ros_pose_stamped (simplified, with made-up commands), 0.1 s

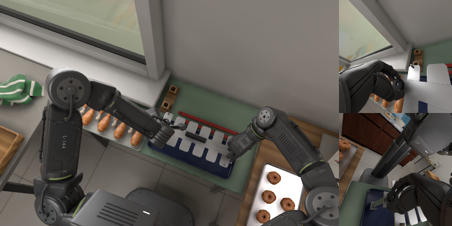R 436 -210 928, -1 1 -100, -86 52 1, 26, tips 13 20 105, 20 59 105, 5 59 105, -9 34 55, -18 33 50. L 432 106 927, 0 0 -100, -72 -70 0, 26, tips 12 -19 105, 20 -57 106, 5 -59 105, -8 -34 56, -18 -33 50. Base. Camera 172 -74 1839, 32 15 -93, 39 -92 -2
right_pose: {position: {x: 0.4357, y: -0.2097, z: 0.9280}, orientation: {x: 0.491, y: -0.871, z: -0.006, w: 0.001}}
right_gripper: {position: 0.0260}
right_thumb: {thumb_x: 0.0130, thumb_y: 0.0203, thumb_z: 0.1046}
right_index: {index_x: 0.0198, index_y: 0.0591, index_z: 0.1051}
right_middle: {middle_x: 0.0050, middle_y: 0.0587, middle_z: 0.1051}
right_ring: {ring_x: -0.0087, ring_y: 0.0342, ring_z: 0.0554}
right_little: {little_x: -0.0182, little_y: 0.0329, little_z: 0.0504}
left_pose: {position: {x: 0.4323, y: 0.1055, z: 0.9273}, orientation: {x: -0.921, y: 0.390, z: 0.000, w: 0.001}}
left_gripper: {position: 0.0261}
left_thumb: {thumb_x: 0.0122, thumb_y: -0.0192, thumb_z: 0.1047}
left_index: {index_x: 0.0204, index_y: -0.0573, index_z: 0.1057}
left_middle: {middle_x: 0.0051, middle_y: -0.0586, middle_z: 0.1053}
left_ring: {ring_x: -0.0081, ring_y: -0.0336, ring_z: 0.0557}
left_little: {little_x: -0.0181, little_y: -0.0330, little_z: 0.0501}
base: {forward: 0.0000, left: 0.0000, turn_left: 0.000}

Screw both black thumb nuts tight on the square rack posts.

right_pose: {position: {x: 0.4348, y: -0.2105, z: 0.9272}, orientation: {x: 0.449, y: -0.894, z: -0.007, w: 0.001}}
right_gripper: {position: 0.0084}
right_thumb: {thumb_x: 0.0140, thumb_y: 0.0333, thumb_z: 0.1006}
right_index: {index_x: 0.0189, index_y: 0.0541, index_z: 0.1041}
right_middle: {middle_x: 0.0050, middle_y: 0.0547, middle_z: 0.1031}
right_ring: {ring_x: -0.0087, ring_y: 0.0342, ring_z: 0.0524}
right_little: {little_x: -0.0172, little_y: 0.0329, little_z: 0.0484}
left_pose: {position: {x: 0.4325, y: 0.1060, z: 0.9279}, orientation: {x: -0.901, y: 0.434, z: 0.000, w: 0.001}}
left_gripper: {position: 0.0096}
left_thumb: {thumb_x: 0.0132, thumb_y: -0.0192, thumb_z: 0.1047}
left_index: {index_x: 0.0204, index_y: -0.0563, index_z: 0.1057}
left_middle: {middle_x: 0.0051, middle_y: -0.0536, middle_z: 0.1053}
left_little: {little_x: -0.0177, little_y: -0.0331, little_z: 0.0496}
base: {forward: 0.0000, left: -0.0002, turn_left: 0.000}
